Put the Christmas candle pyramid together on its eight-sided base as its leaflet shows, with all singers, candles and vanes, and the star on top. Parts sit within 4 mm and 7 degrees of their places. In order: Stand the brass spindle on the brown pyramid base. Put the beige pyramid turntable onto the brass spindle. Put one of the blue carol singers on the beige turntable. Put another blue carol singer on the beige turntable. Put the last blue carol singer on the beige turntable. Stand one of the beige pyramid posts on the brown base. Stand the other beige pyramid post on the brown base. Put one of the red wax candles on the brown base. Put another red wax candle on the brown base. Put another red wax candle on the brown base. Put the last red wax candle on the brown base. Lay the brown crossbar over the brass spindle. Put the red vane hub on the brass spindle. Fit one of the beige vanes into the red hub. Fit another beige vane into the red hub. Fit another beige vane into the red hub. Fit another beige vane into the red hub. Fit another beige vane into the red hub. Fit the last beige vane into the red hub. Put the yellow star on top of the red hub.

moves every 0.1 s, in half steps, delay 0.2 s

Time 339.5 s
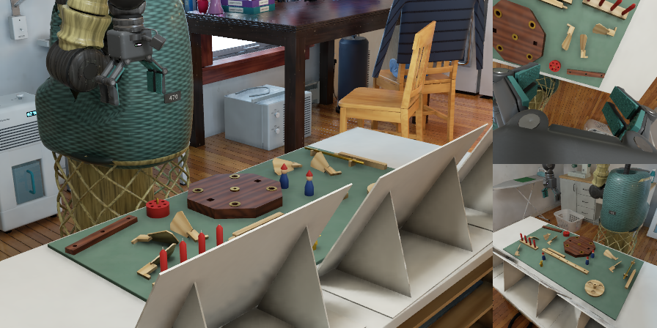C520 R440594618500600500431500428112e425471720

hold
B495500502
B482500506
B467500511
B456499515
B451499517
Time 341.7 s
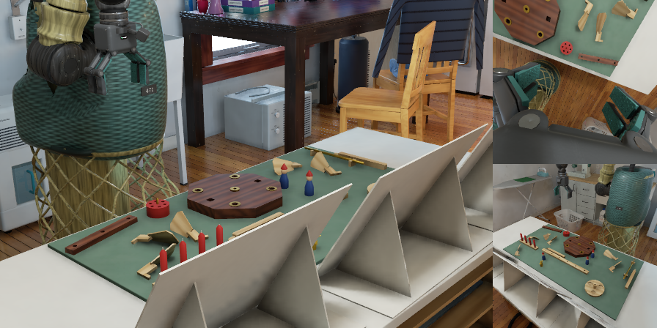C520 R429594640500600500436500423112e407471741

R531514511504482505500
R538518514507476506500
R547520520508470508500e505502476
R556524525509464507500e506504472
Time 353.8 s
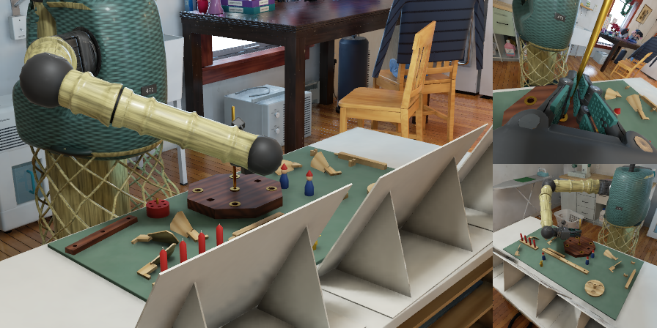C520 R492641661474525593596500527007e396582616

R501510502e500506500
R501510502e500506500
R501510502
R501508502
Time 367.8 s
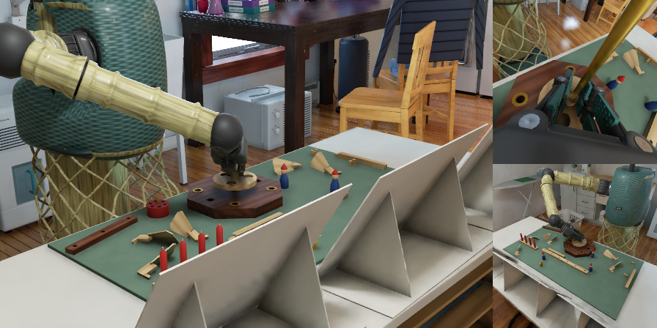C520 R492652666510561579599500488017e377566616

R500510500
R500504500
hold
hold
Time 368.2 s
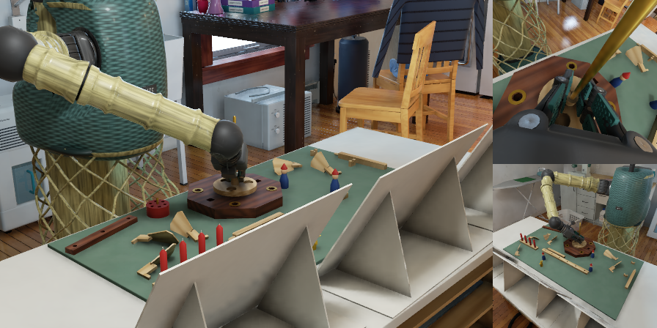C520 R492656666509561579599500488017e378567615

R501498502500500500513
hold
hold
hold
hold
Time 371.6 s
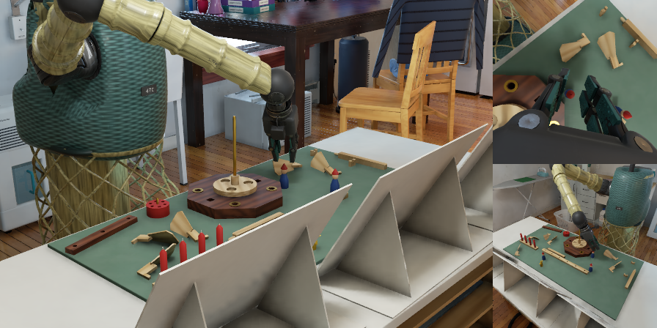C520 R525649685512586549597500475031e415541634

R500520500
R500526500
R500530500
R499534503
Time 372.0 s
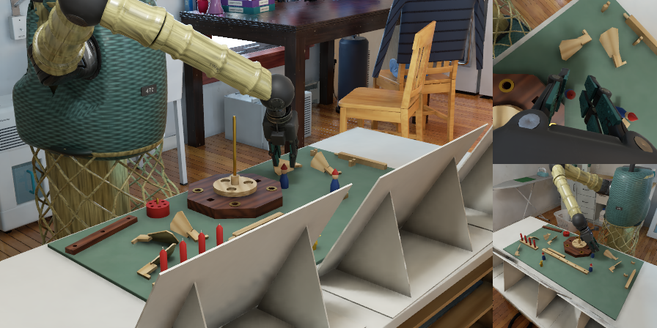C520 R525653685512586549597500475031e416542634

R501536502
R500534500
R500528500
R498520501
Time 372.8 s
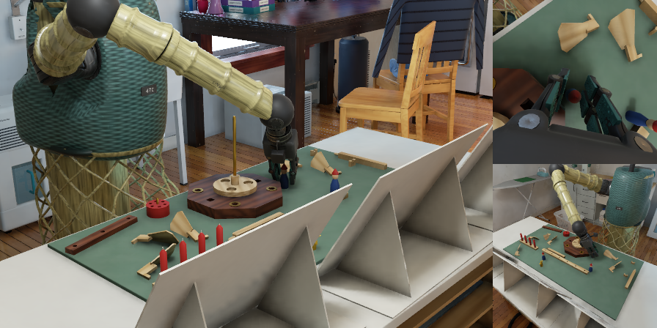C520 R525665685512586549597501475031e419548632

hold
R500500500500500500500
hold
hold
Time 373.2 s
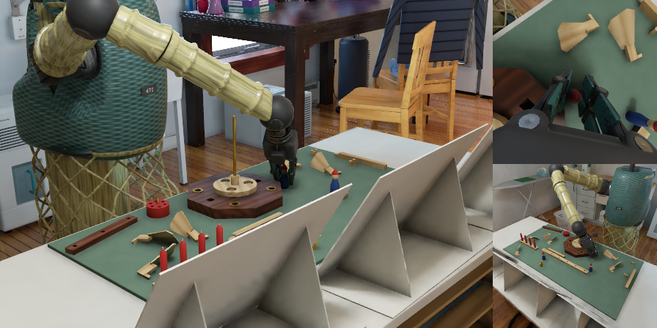C520 R525665685513586550597500475023e419549632

hold
R500480500500500500490
R499460498
R498454479
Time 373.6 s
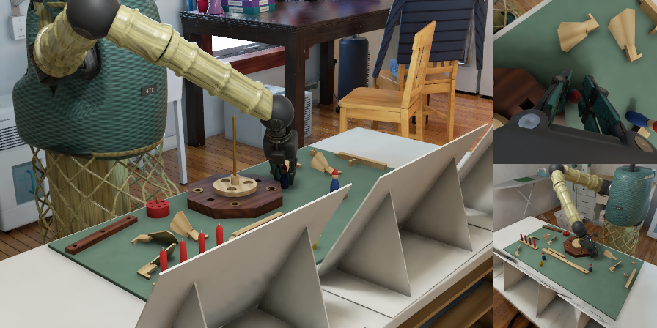C520 R524664685512586550597501475023e419549632

R494462455
R486468424
R475470402
R461472399503500501500
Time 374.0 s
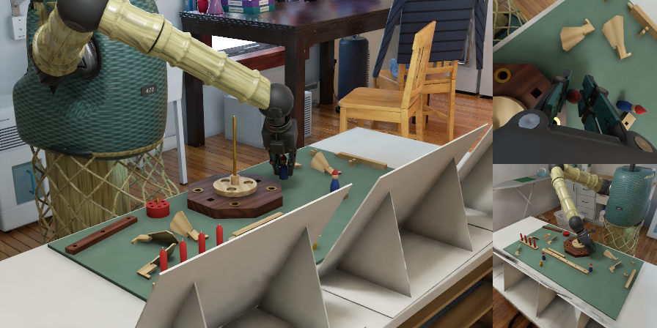C520 R524656678513586549597500475023e415545632

R446476406
R430480419e416504474
R415482436e408502477
R406490465
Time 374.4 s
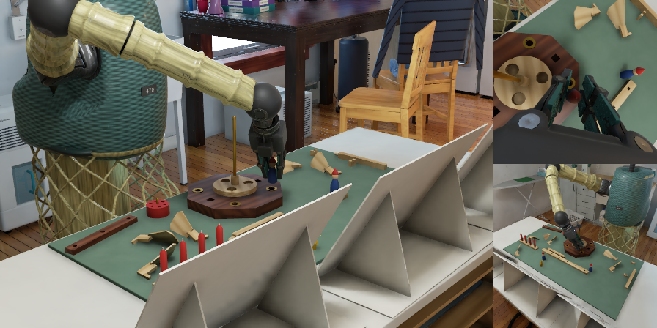C520 R514650657513585551597501475023e401547626

R409498494
R429508521
R453514537501498502500
R477516538
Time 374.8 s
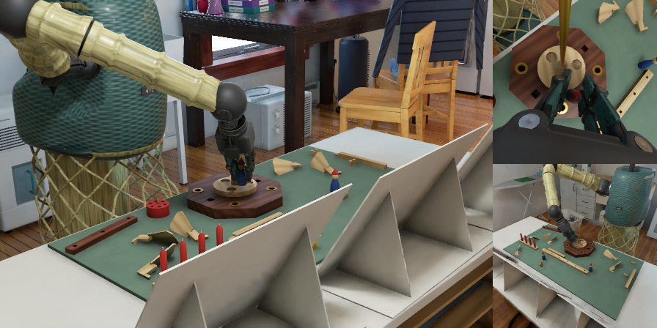C520 R495649651513585550597500474023e381546622

R493514529
R500508515
hold
R501500502
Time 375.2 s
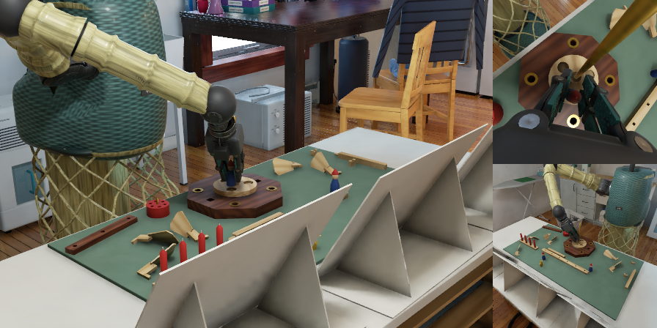C520 R490652658512585551597501475023e377545622

hold
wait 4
R500502500
R500506500
R500510500
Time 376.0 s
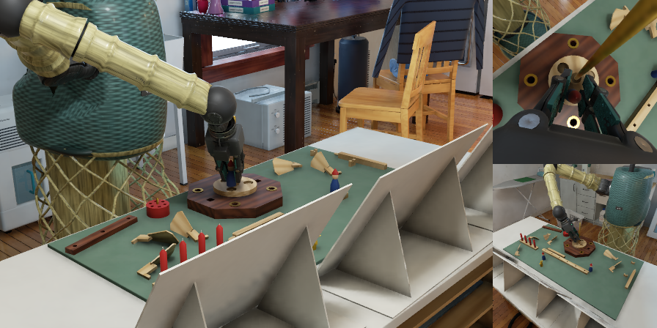C520 R490652658512585551597501475023e377545622

R500508500
R501506502499500498500
R501504502
R500508500
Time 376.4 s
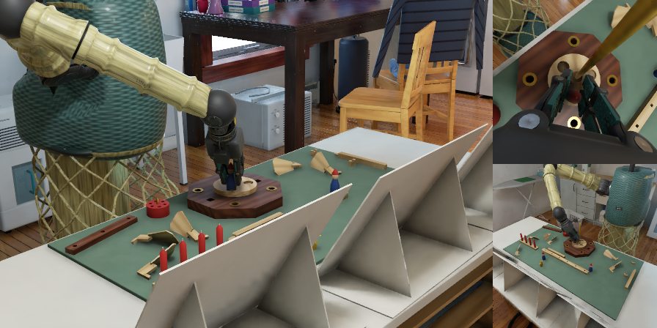C520 R490654658512585551597501475023e378546622

R500510500
R501510502
R501506502
hold
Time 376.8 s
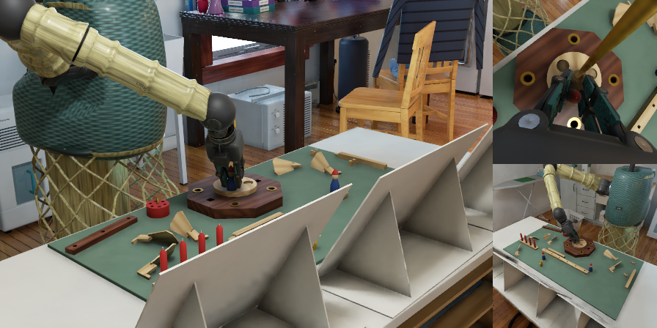C520 R490656658513585551597500475023e378547622

hold
hold
R500502500500500500511
hold
R501500502
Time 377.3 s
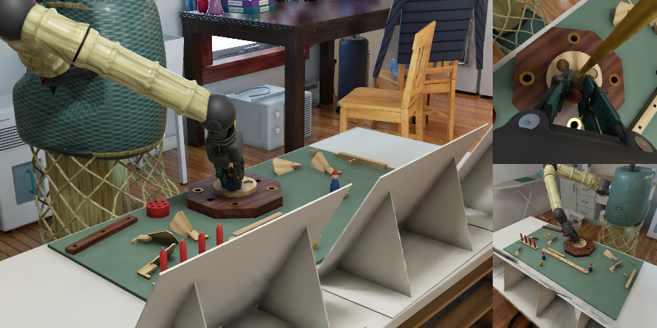C520 R490656658513585551597500475023e378547621

hold
hold
hold
R496482491500502500500
R493464479498506501500
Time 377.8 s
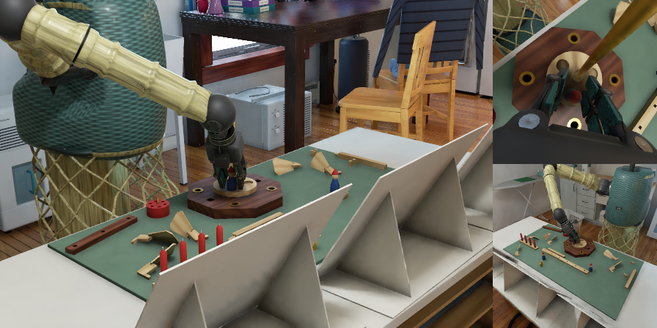C520 R490656658513585551597500475034e378547621

R491448458495520504500
R489446437494534507500
R492454412492548508500e452464515
R498468397490556506504
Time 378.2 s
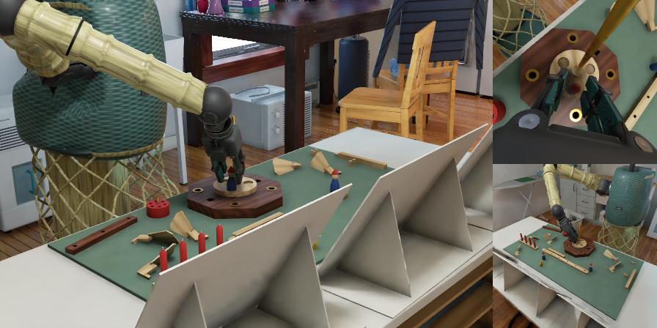C520 R489650653515586548595501469034e374544623

R512482393492560506500
R523490399493560503500
R536498405494562500500
R548504407497564499500
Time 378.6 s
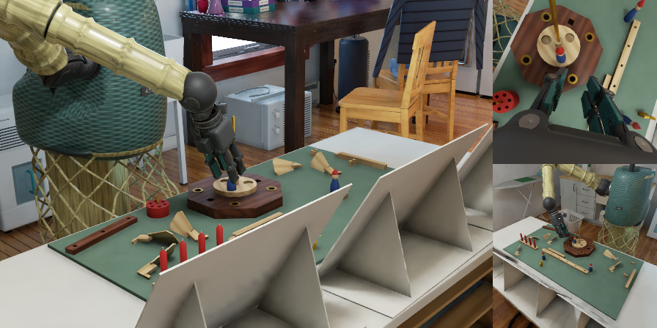C520 R489642632528589535576503434038e366536626

R560510410498564496500
R571514416500560494500
R578514431499554492500
R577516445499546492500
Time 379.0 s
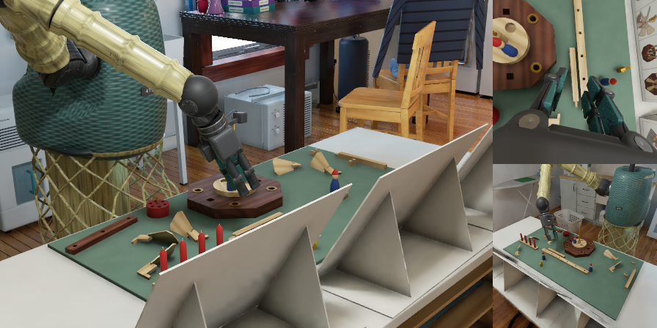C520 R498643611540590518538501408038e374531629

R568516461499534492500
R558516472500522494500
R541516483500512496500
R525512492
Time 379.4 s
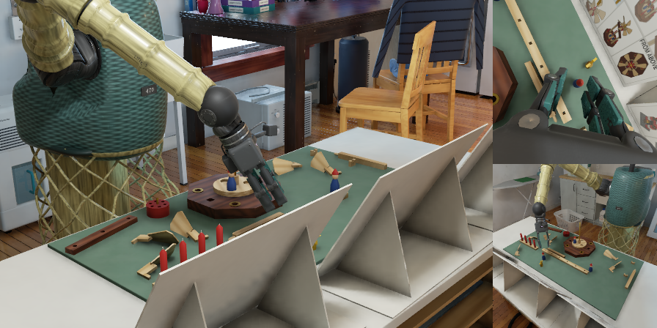C520 R513646599548588504506501400038e391530632

R512508497
hold
hold
hold
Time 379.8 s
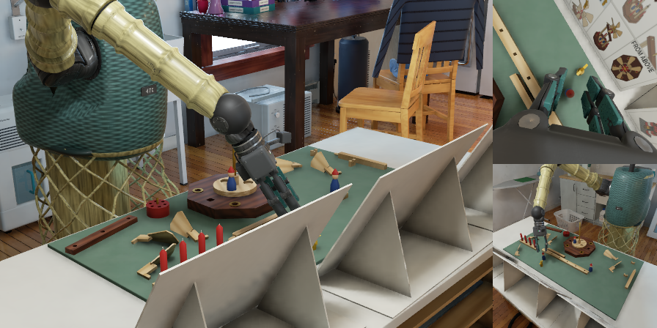C520 R519649596550587501500501400038e397532632

hold
R501504502
R501510502
R501520502
R501528502498498501500
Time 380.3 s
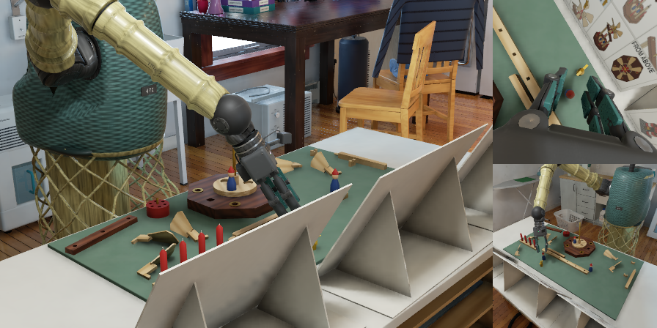C520 R520649596550587501500501400038e397532632

R499536503
R501540502497500499500
R501538502
R501536502
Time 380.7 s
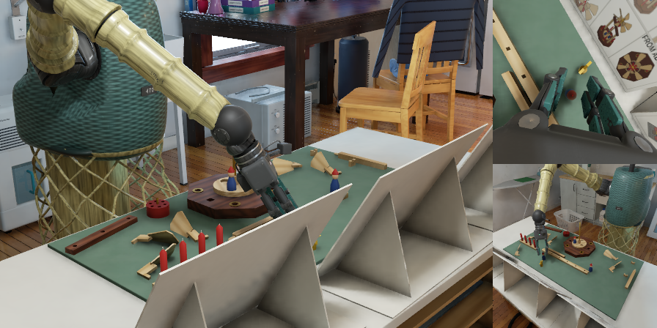C520 R520656596550587501501500400038e399535631

R500528500
R500522500
R501514502
R501508502
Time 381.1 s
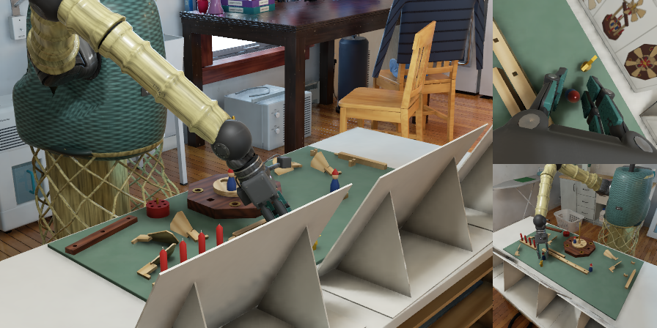C520 R520663596550587500501500400038e401539630

R501502502
hold
R500500500500500500477
hold
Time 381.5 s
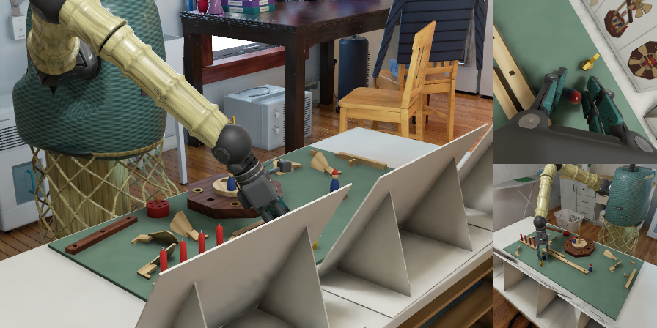C520 R520665596550587500501500400038e402540629

hold
hold
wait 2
R489482505500502500500
R473466507501506502500e474464511
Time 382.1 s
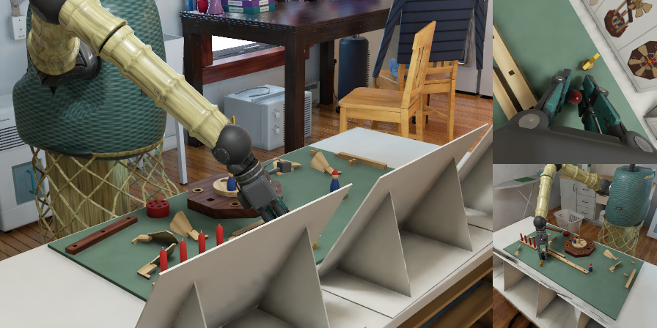C520 R520665596550587500501500400023e402540629

R442460517501516502500
R412470528502524504500
R399476538500528506500
R398480546500532506500
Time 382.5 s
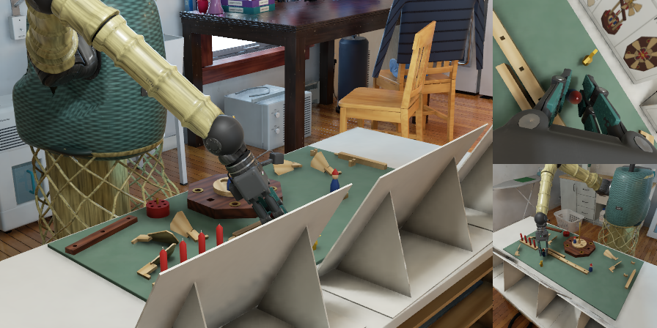C520 R513660598550587498495500400023e397533632

R402484556500536506500
R405486563500538504500
R411486573500538504500
R421486582500536504500
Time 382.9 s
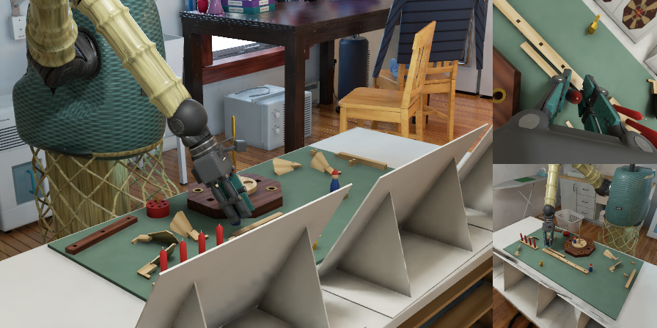C520 R492655607546588487472500404023e396511647

R434488592499536503500
R449490601498536501500
R466494607498532501500
R486494612498526501500
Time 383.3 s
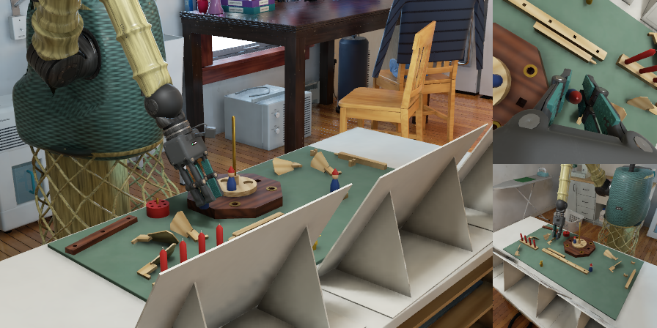C520 R475652625540588475448500415023e407493671

R505496612498516501500
R520498611500508500500
R537502599
R548504584
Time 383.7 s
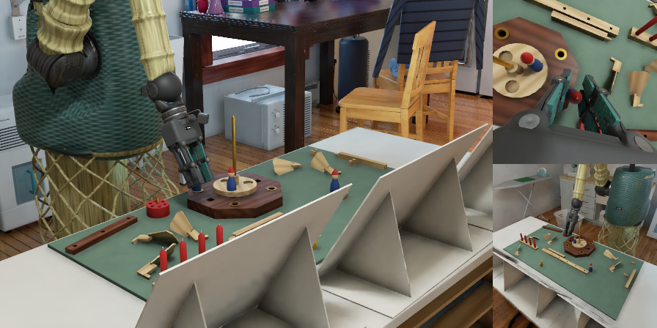C520 R472650648535587466432498427023e424486700

R554504562
R552504541
R542504517
R529504503
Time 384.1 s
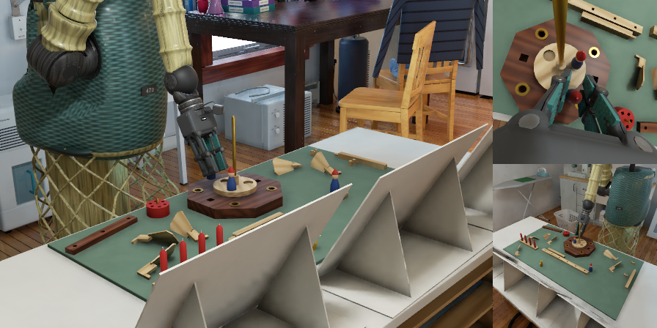C520 R481651667534587466431498427023e434487719

R516502496
R506500498
hold
hold
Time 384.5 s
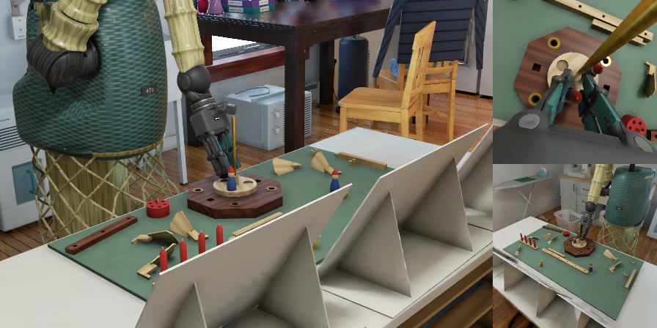C520 R487652669534588466432499427023e438488722

hold
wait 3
R501502502497500499500
R501506502497500497500
R501510502
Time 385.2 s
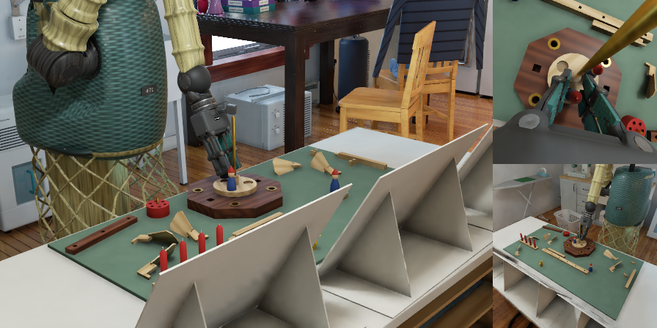C520 R488652669535588466432499427023e438488721

R500510500
R500506500
R501504502
R501506502
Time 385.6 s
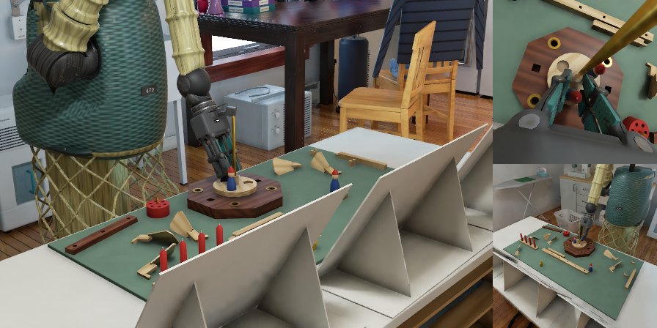C520 R488653669536587465432499427023e440490722

R500510500
R500510500
R500508500
hold
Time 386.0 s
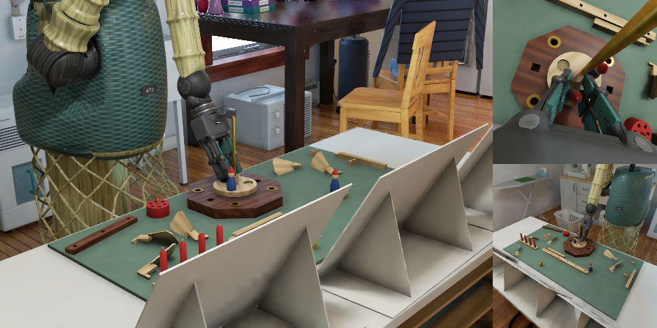C520 R488655669536587465432499427023e441491721

hold
hold
hold
hold
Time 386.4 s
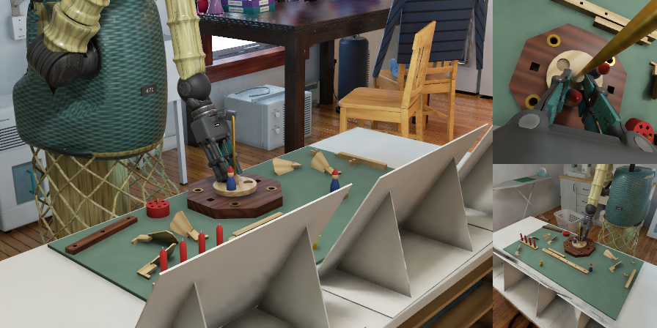C520 R488656669536587465432499427023e442492720

R500502500
hold
hold
hold
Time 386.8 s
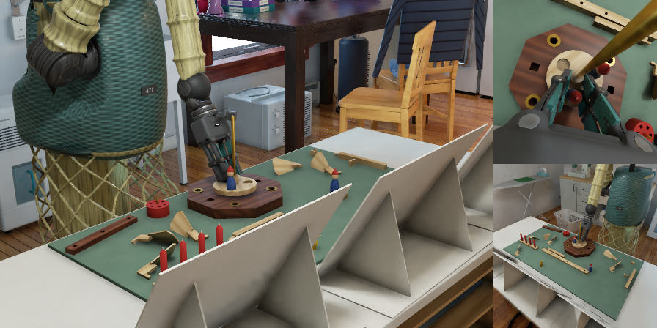C520 R488656669536587465432499427023e442492720

R499502498500500500511
hold
hold
hold
hold
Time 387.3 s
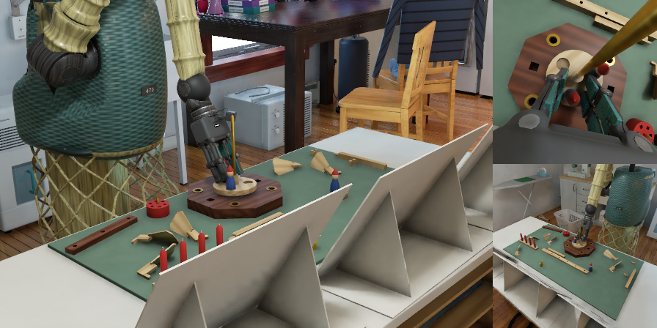C520 R488656669536587465432499427034e442492720

hold
R492482508
R486466514
R480456519
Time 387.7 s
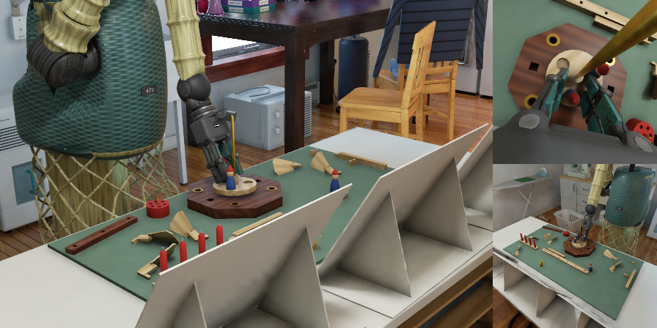C520 R488656669536587465432499427034e442492720

R482454520
R502456525508502503500
R526460531519506505500
R561472531534510510500
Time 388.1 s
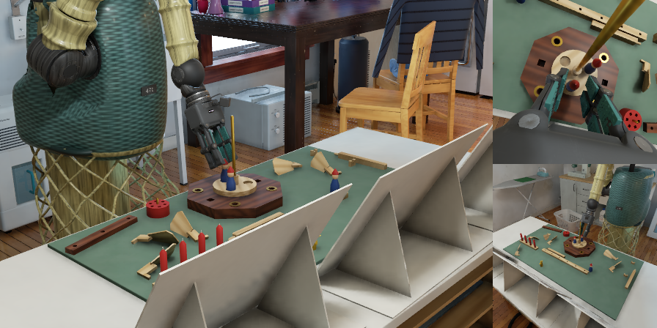C520 R484646673536587466431499427034e434485726

R590486530545512514504
R608494520553516519500
R609500513557518522500
R606502504556518525500
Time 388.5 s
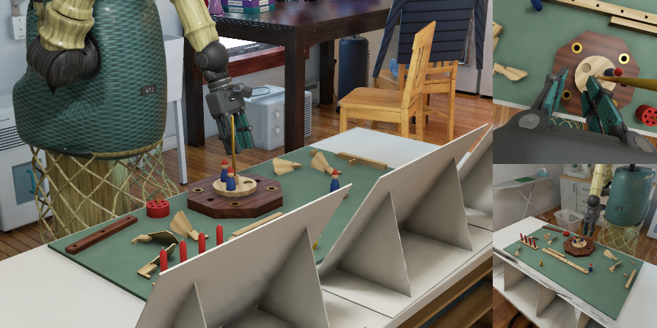C520 R498641679526596487425512434038e428482721

R602504497555518527500
R601506488553518530500
R601510482552518531500
R597512477548516532500
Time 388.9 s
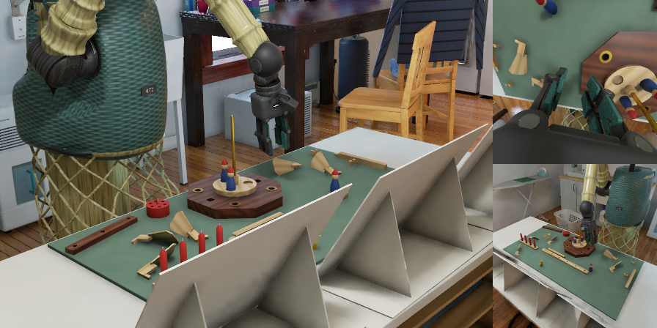C520 R520641680507597524414518452038e438494700

R594512472543514532500e586632436
R592512471539514532500e585640450
R586514473533512527500e574642454
R571518477525508520500e557626466
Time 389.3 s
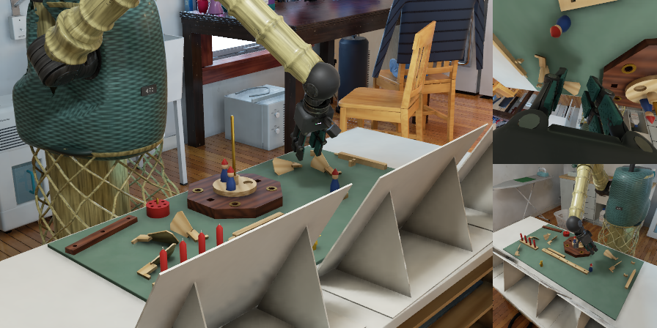C520 R541643674490583554406510467038e455519684

R557518485517504515500e543606478
R535514501509502507500
R517512515
R503508512500502500500
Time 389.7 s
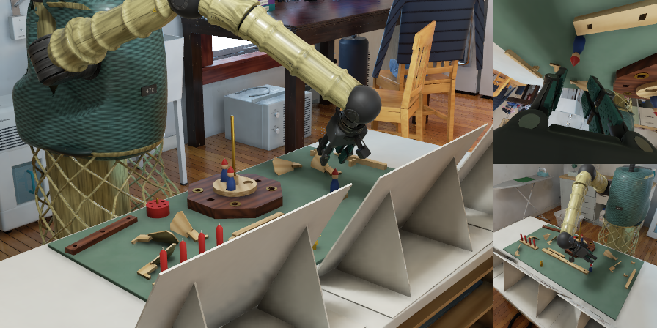C520 R555646670481571568404500473038e469546678

R500504506
hold
hold
hold
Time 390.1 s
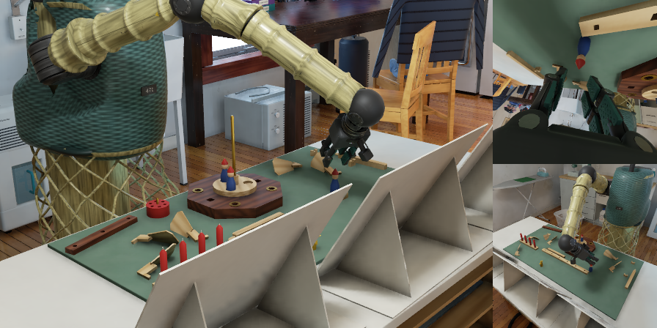C520 R556648672481571568404500473038e470549678

R500506500
R500512500
R501520502
R499526503501500497500
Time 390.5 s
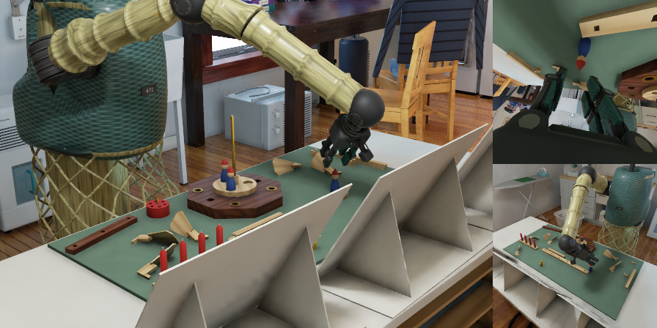C520 R556649672481571568404500473038e470549678

R499536503
R501540502
R501540502
R501534502
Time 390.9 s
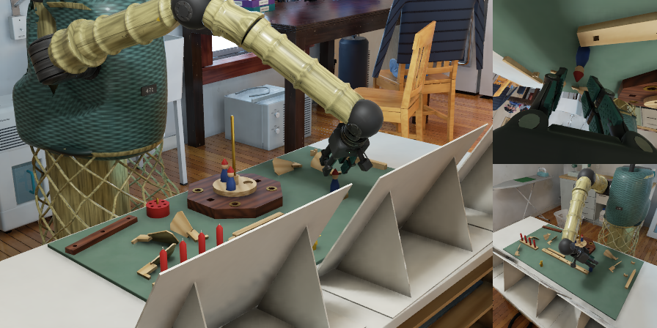C520 R556655672482571569404502473038e471552677

R500528500
R500522500
R500516500
R500508500
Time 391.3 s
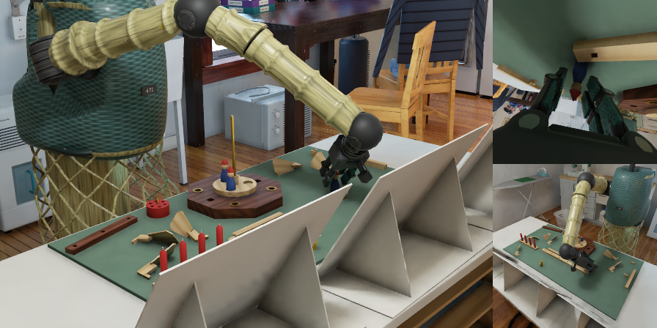C520 R556662672482571569404501473038e472557676

R500504500
hold
R500500500500500500477
hold
